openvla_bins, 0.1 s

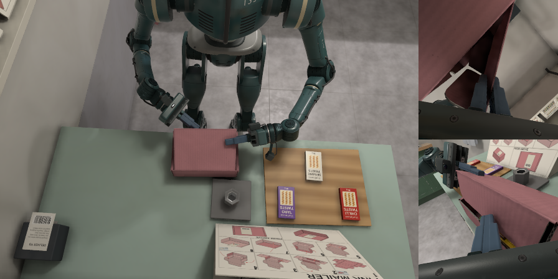R -49 -45 1052, 77 61 15, -55 77 -32, 0. L 66 6 1013, -98 18 5, -2 16 -99, 7. Base. Camera 1063, 0 -38 -93

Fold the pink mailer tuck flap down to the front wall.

128 128 132 128 128 128 1 128 128 131 119 128 128 0 128 128 128
